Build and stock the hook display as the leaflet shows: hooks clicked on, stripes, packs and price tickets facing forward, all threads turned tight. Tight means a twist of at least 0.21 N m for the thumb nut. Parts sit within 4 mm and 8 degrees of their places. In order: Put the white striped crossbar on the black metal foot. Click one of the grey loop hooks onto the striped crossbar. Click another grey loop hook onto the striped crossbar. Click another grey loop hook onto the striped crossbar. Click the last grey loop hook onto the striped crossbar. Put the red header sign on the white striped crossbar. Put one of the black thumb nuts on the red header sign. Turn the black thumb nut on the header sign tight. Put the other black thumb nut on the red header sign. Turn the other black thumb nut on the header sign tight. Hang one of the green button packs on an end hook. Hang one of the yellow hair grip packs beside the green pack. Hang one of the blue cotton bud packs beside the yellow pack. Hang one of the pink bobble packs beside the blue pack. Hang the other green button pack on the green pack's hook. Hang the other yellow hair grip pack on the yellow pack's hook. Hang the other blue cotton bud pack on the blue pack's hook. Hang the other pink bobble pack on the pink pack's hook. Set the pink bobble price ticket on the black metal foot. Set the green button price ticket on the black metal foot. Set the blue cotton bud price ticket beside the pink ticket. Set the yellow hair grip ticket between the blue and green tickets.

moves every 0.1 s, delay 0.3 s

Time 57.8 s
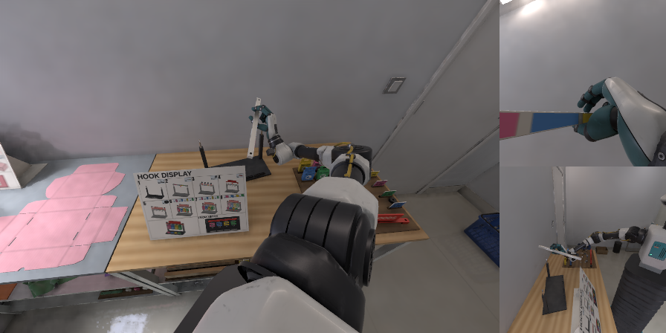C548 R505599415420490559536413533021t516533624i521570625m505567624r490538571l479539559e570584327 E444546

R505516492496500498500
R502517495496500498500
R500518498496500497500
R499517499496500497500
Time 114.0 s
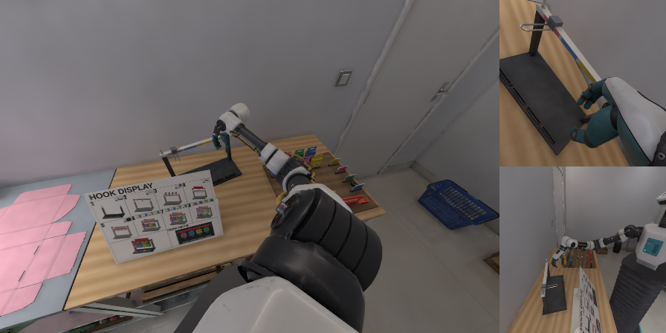C548 R467635404502600494421505562041t515519624i523575625m506575626r490540566l479539560e535605332 E444546

B499499467
B498499452
B498498442
B498498436
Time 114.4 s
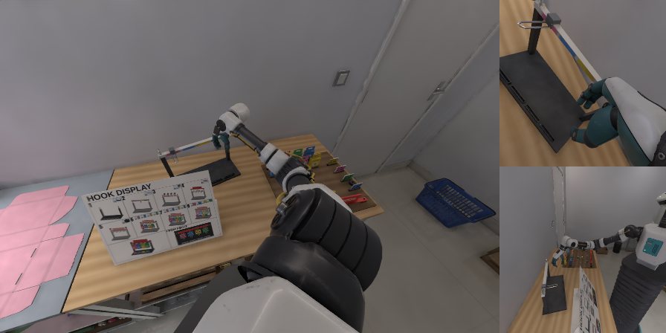C548 R467635404502600494421505562041t515519624i523575625m506575626r490540566l479539560e537605332 E444546

B498498435
B498498441
R499498498 B499498451
B499499466
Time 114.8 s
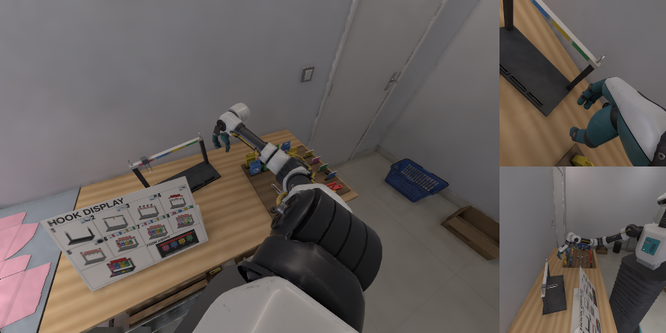C548 R467635404502600494421505562041t515519624i523575625m506575626r490540566l479539560e537605331 E444546

B499500483
hold
hold
hold
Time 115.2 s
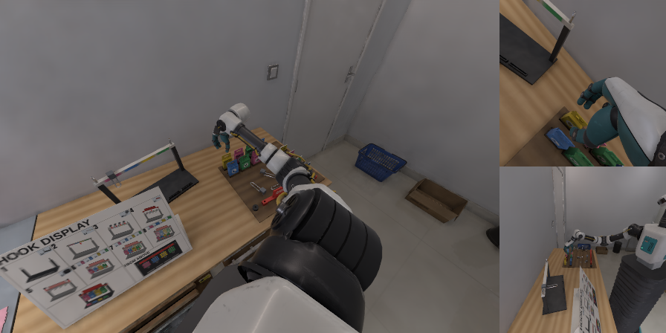C548 R467635404501600494421505562041t515519624i523575625m506575626r490540566l479539560e535605332 E444546

hold
hold
hold
R510502499500498500500
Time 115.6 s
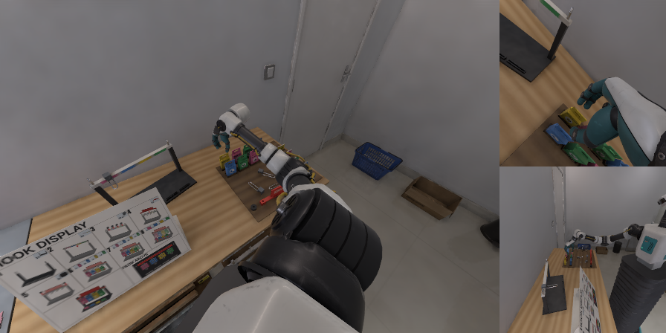C548 R467635404502600494421505562041t515519624i523575625m506575626r490540566l479539560e535605332 E444546

R522508499499496500500
R534513499498494500500
R542516499498493500500
R550520499498492500500
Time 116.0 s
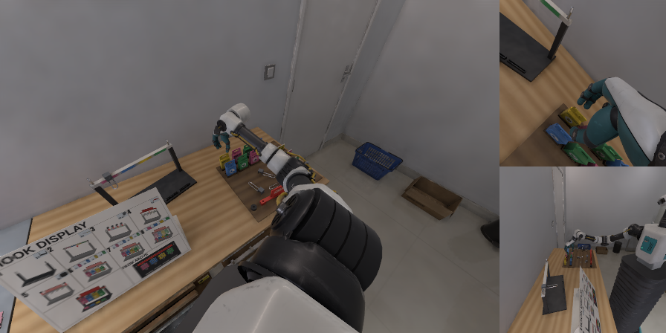C548 R470636404502600494420505560041t515519624i523575625m506575626r490540566l479539560e541602333 E444546

R554523498498491500500
R555525498499492500500
R552527499500493500500
R545530501502495501500
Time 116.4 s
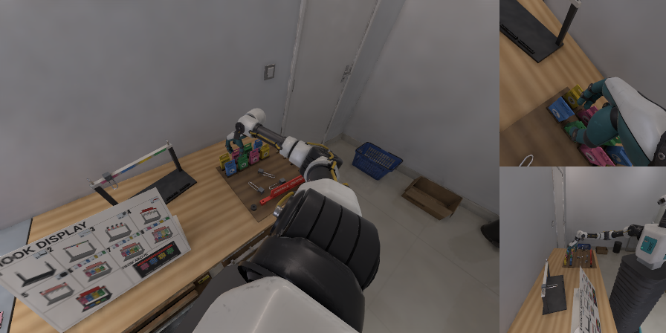C548 R488645404503600491414507551041t515519624i523575625m506575626r490540566l479539560e558587333 E444546

R537532504504497502500
R527531506506499502500
R517528506506500502500
R508523504504500501500
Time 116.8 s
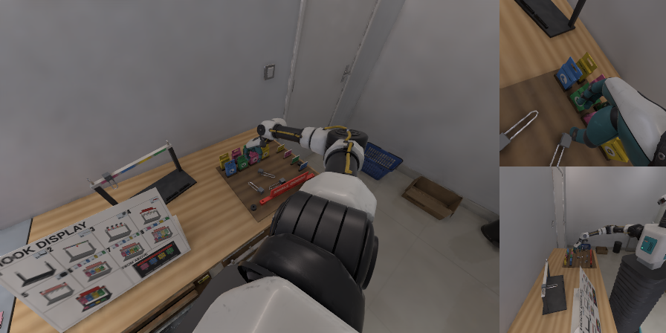C548 R509658405503600494410505543041t515519624i523575625m506575626r490540566l479539560e564579333 E444546

R501518500
R499509498
R499502498
hold
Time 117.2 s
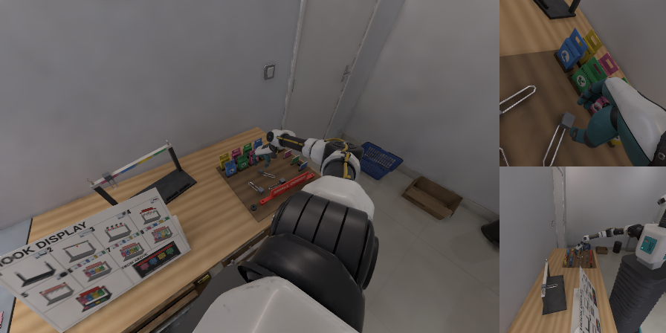C548 R515669408500600500409500542041t515519624i523575625m506575626r490540566l479539560e561590330 E444546

hold
hold
hold
R499497498
